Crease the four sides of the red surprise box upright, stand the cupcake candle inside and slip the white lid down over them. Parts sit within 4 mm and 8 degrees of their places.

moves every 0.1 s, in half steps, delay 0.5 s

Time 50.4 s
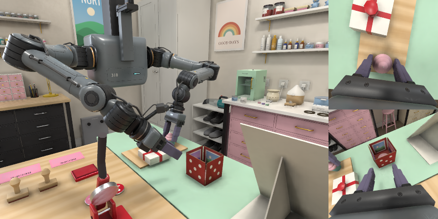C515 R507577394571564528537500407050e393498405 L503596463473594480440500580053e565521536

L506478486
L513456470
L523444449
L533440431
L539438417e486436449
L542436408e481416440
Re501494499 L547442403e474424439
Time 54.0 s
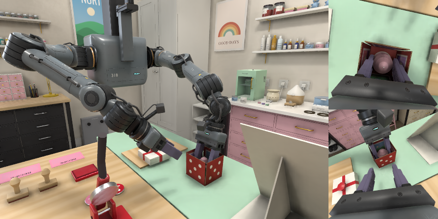C515 R507577394571564528537500407050e393497405 L532597404473594480440500580052e522512488

hold
hold
R489504520500504500500 L500500500500500500510
R476510544500510500500 L500498500500500500504
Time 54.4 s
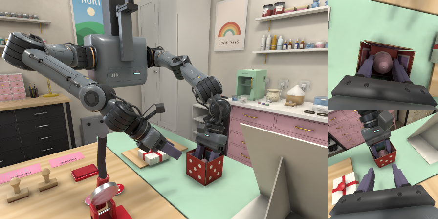C515 R507577394571564528537500407050e393497405 L532598404473594480440500580052e520513487

R460516568500516500500 L499490501
R450520586500520500500 L499478501e518478504
R447520591500522500500 L500456500e531460509
R448520593500522500500 L500438500e532450510
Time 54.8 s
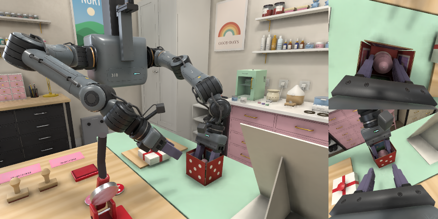C515 R507577394571564528537500407050e394497405 L532598403473594480440500580052e520513487

R448520593501520501500e443530511 L501428499
R450520589501520501500e452536511 L503432506500500503500
R463516562500514500500 L513456521493494510500
R480510537501508499500 L527476536484488518500
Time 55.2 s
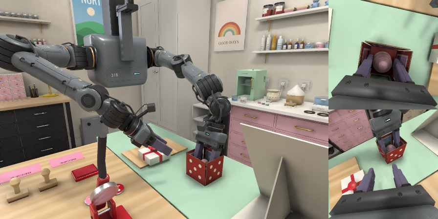C515 R499580408574564520526500403050e381498405 L531596403473594479440500580059e522511488

R493504524501506499500 L539482546477486522500
R494504514 L545492554474484525500e616550627
L546498561473480529500e598562639
L552500564471480531500
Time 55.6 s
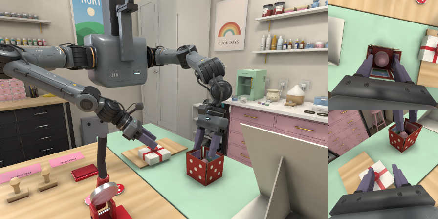C515 R487584429576565507510500400050e369504407 L532581404473594479440500580056e529500490

R501500501 L548500560473482527500
L532502541481488518500
L517502523489494511500
L508500509493496507500
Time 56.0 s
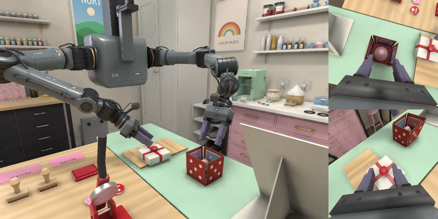C515 R484586434577564504505500400050e367506408 L539577413462584462431502573056e555505513

hold
hold
hold
hold
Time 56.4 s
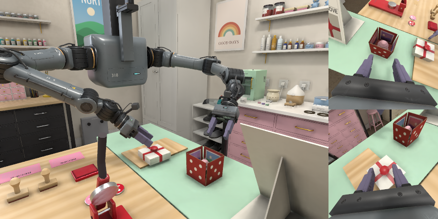C515 R484586435577564504505501400050e367506408 L549577426454568442422501563056e568515539

hold
R510514501 L501500501
R521528502
R525534500
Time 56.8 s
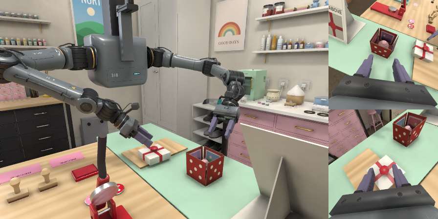C515 R484586435576564504505501400050e367506408 L550577427453565440421500561056e569517542

R525530500
R514518500
R503506500
hold
R499500499500500500478
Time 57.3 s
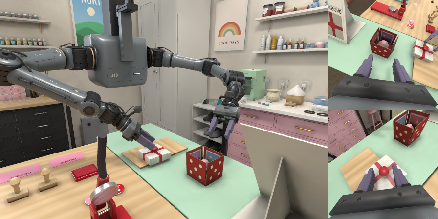C515 R487590435576564504505501400050e370508407 L550577427453565440421500561056e569517542

hold
hold
hold
hold
